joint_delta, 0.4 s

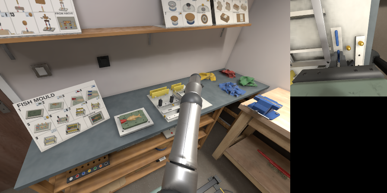R joints 44 65 -9 39 8 76 41, 533 -523 895, 0 -1 -100, -100 0 0, 7. Torso joints 485. Base. Camera 12 114 1511, 73 -33 -60, -41 -91 0

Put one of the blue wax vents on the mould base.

R499495500494500511501494
